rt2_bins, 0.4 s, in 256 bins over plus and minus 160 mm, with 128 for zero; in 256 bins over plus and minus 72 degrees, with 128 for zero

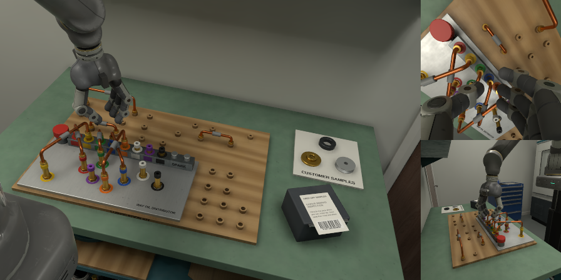R 583 94 144, 8 -7 -99, 77 -63 10, 21, tips 0 -23 176, 30 21 178, 0 21 178, -30 22 179. Base. Camera -120 -318 758, 75 13 -65, 26 -96 9

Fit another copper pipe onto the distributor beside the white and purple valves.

0 162 153 103 136 138 178 220 128 128 128 128 128 128 128 128 128 128 128 128 128 128 128
